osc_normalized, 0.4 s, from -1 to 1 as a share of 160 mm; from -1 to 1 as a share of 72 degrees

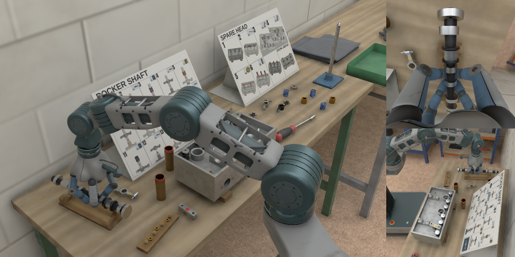R 700 -75 62, 4 6 -100, 76 65 7, 21, tips 0 -19 155, 19 0 155, 0 20 156, -20 0 156. Base. Camera 34 570 908, 39 -72 -57, -89 -46 -1

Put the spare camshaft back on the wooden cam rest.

[-0.004, 0.002, -0.074, -0.005, -0.014, 0.000, 0.93, 0.000, -0.008, 0.005, 0.005, 0.000, 0.009, 0.000, 0.000, 0.000, 0.000, 0.000, 0.000, 0.000, 0.000, 0.000]
